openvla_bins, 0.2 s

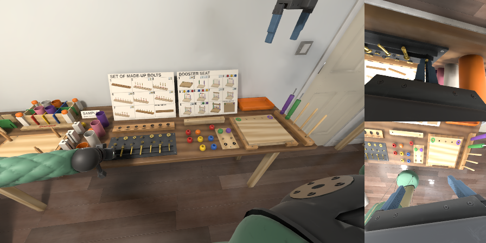R 334 -280 462, 0 75 66, 92 -26 30, 110. L -369 151 716, -8 6 100, -100 5 -8, 5. Base. Camera 619, 0 -75 -66

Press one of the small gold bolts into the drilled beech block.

128 128 128 128 128 128 255 130 108 125 124 131 180 1 128 128 128
